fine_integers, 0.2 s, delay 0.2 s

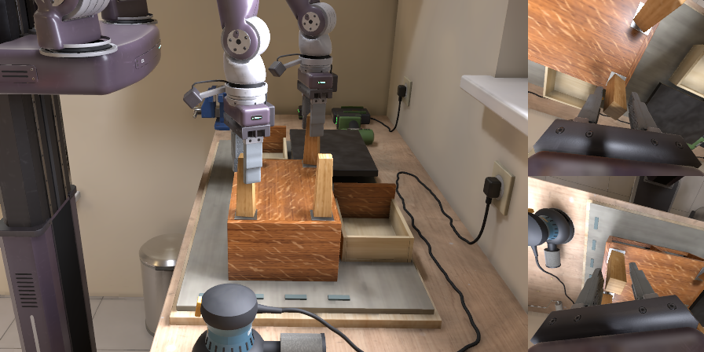R 358 -280 237, 0 0 -100, -38 92 0, 47. L 492 -30 237, 0 -1 -100, -22 98 -1, 47. Base. Camera 390 -1136 589, 0 92 -39, 100 1 1
35756,-28027,23717,6111,-30806,27,4677,49213,-2991,23698,-3442,31203,-196,4667,0,0,0

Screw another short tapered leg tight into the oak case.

35758,-28031,23700,19075,-24971,52,4677,49187,-2982,23696,-16826,26518,-115,4667,-11,15,0
